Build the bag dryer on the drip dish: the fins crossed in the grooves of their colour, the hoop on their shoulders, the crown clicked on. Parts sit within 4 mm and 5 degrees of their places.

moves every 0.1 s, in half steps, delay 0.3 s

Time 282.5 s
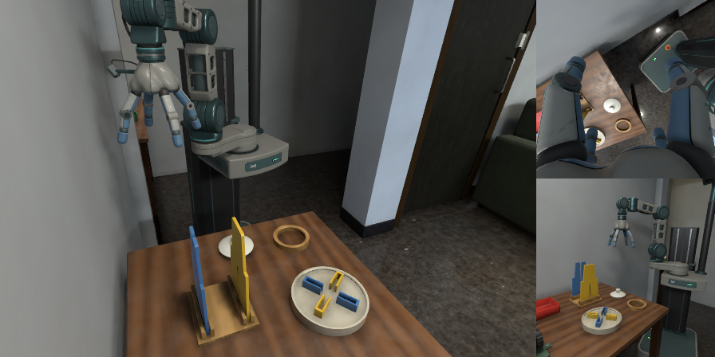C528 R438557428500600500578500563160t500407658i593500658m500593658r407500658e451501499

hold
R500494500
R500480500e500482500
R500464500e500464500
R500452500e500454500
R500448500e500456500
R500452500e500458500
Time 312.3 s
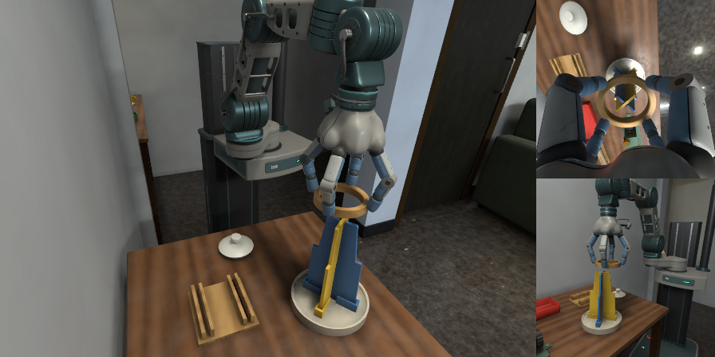C528 R537566368500600501584501446092t500446657i556500658m500557658r445500658e503495430

hold
R500512500
R498526499
R498544499
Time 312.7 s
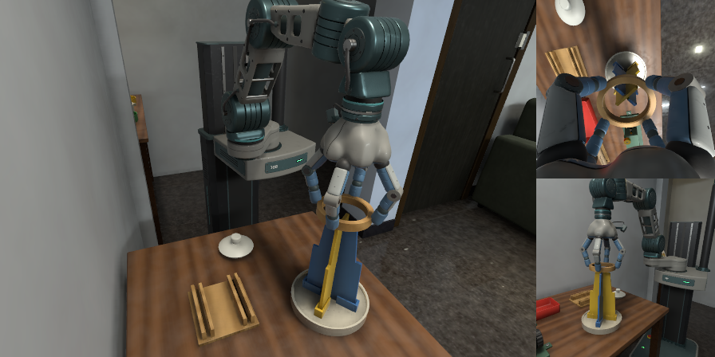C528 R538568364500600500584500446092t500446657i556500658m500557658r445500658e505497427

R500558500
R500566500
R500566500
R500552500
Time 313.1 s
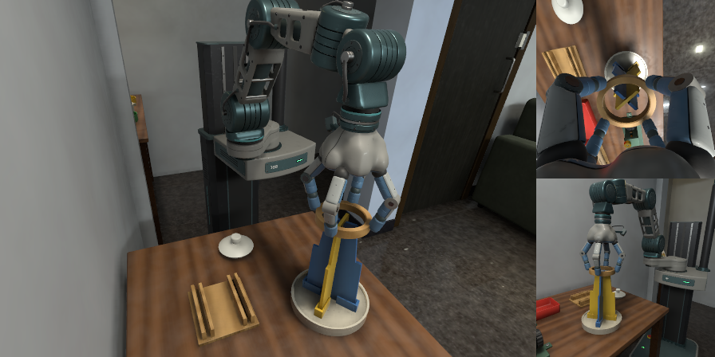C528 R537575364500600500584500446092t500446657i556500658m500557658r445500658e505498426

R501540502
R501528502
R500522500
R500512500
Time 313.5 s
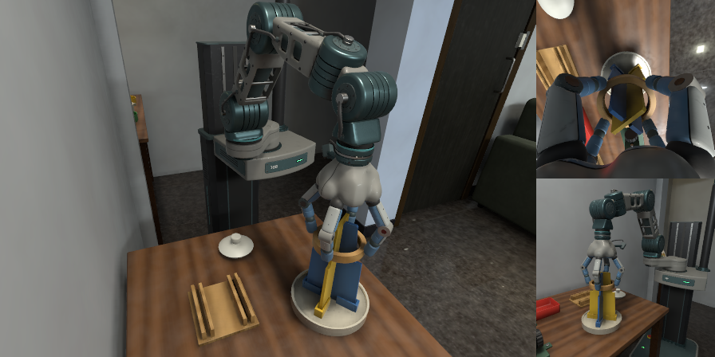C528 R537587363500600500584500446092t500446657i556500658m500557658r445500658e505500424

hold
hold
R500498500t500514497i479501496m500478496r521501496
R500494500t500499500i501500500m500499500r501500500
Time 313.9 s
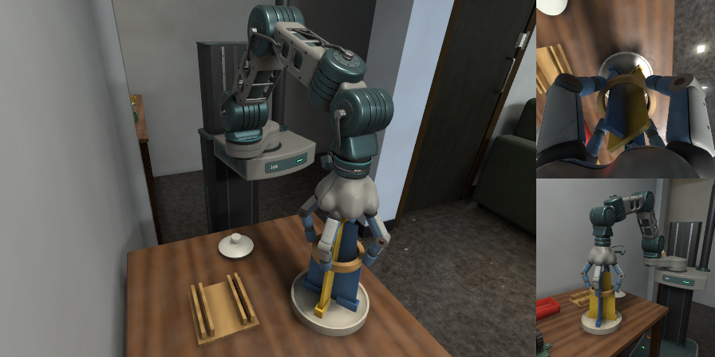C528 R538592364500600500584500446092t500446657i556500658m500557658r445500658e506501423

R500484500t500498500i502500500m500502500r498500500
R500472500t500496500i504500500m500504500r496500500
R500446500t500489500i509500500m500510500r490500500
R500422500t500486500i512500500m500512500r487500500
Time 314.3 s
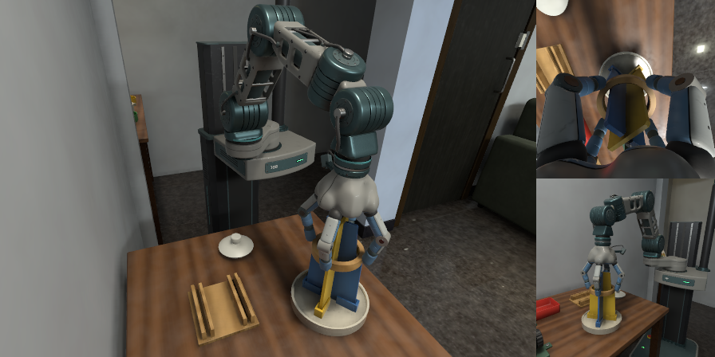C528 R538590364500600500584500446096t500444657i558500658m500559658r443500658e506501424

R497412503t500491500i508500500m500507500r491500500e490488516
R491416505t500497500m500502500r497500500e486490515
R472430519
R454448535
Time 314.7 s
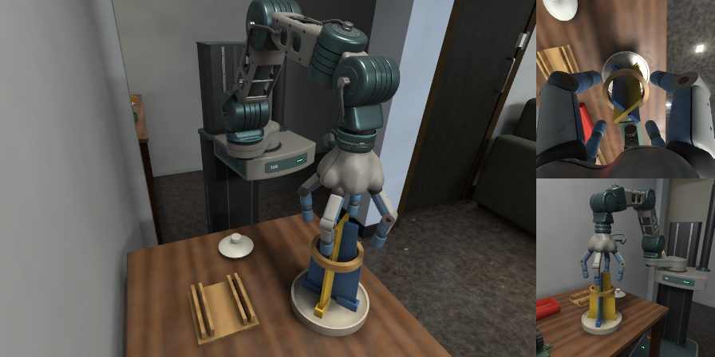C528 R537576364500600500584500446119t500431657i568500658m500569658r432500658e504498427

R432468552
R418486561
R413508564
R415524566
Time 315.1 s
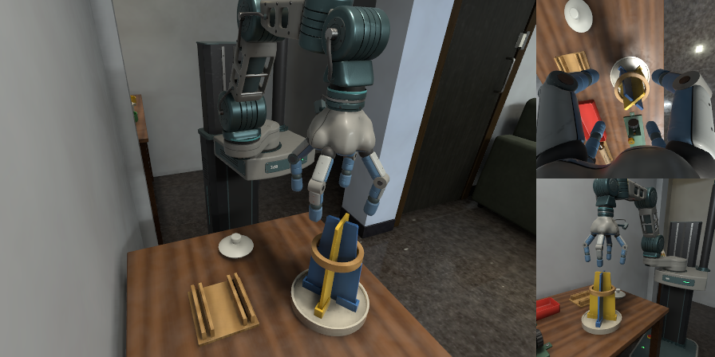C528 R528564371500600500584500446119t500431657i569500658m500569658r431500658e496493435

R419538564
R423548561
R425558556
R428566553
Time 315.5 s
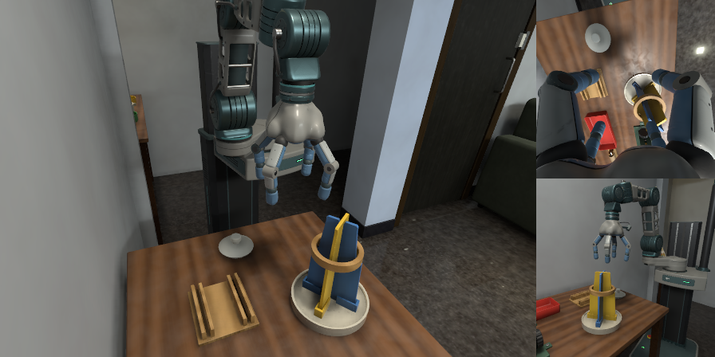C528 R513567383500600499584500446119t500431657i569500658m500569658r431500658e486489446

R436574551
R441578547
R448586541
R454592535
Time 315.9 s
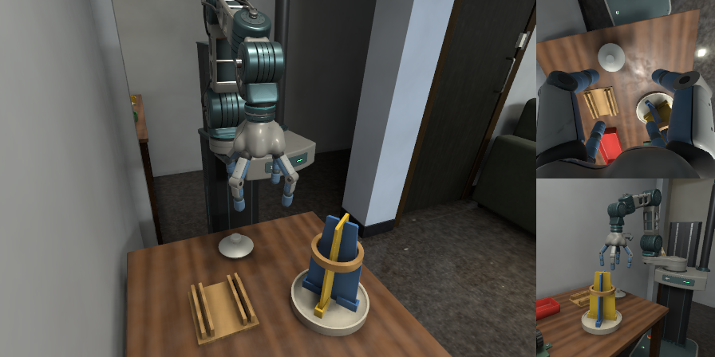C528 R496582396500600500584500446119t500431657i569500658m500569658r431500658e475487458

R466594527
R477588520
R486568510
R493546504e499514471
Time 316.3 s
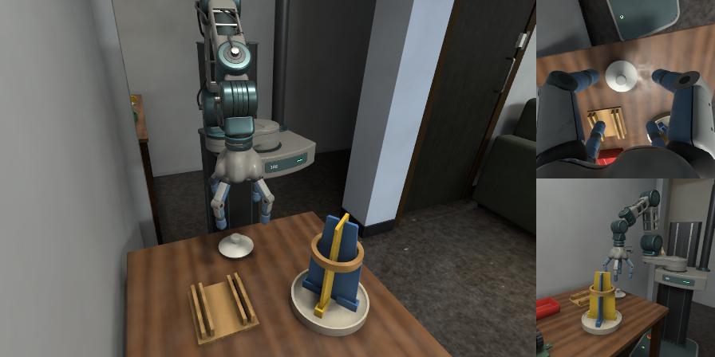C528 R486602404500600500584500446119t500431657i569500658m500569658r432500658e473488455

R499522502
hold
R502500499
hold
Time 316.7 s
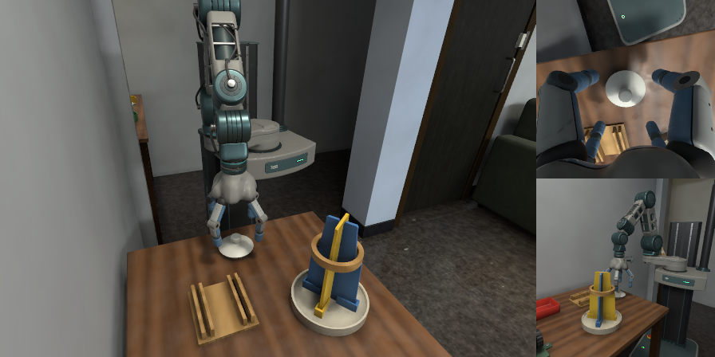C528 R484613405500600500584500446119t500431657i569500658m500569658r432500658e473491448

hold
R500512500t500513500i489500500m500489500r511500500
R499526498
R499532498t500512500i489500500m500489500r511500500
